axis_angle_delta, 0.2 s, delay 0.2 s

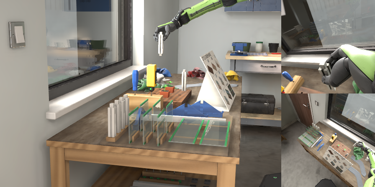R 322 -814 331, 72 16 -68, 21 -98 0, 19, tips 15 29 124, 24 63 125, 6 63 125, -10 43 56. Base. Camera 2380 111 451, -87 -45 -19, -46 89 0

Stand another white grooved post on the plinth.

position: 0.0 0.0 -3.9; rotation: 0.69 -0.10 0.71 0.1; gripper: 0.5; thumb: 0.1 1.0 -0.2; index: -0.1 -0.6 -0.1; middle: 0.0 -0.5 -0.2; ring: 0.0 0.0 0.0
base: 0.0 0.0 0.0
